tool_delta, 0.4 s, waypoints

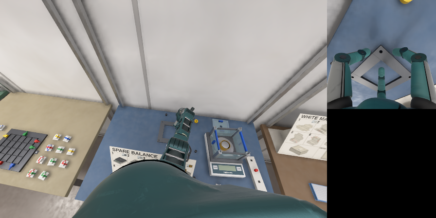R 132 844 476, 0 100 0, 10 0 -99, 61, tips 0 -39 152, 34 19 152, -33 19 152. Base. Camera 876, 0 81 59, 100 0 0

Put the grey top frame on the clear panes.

R499498518500500500499t500501500i499500500m501500500
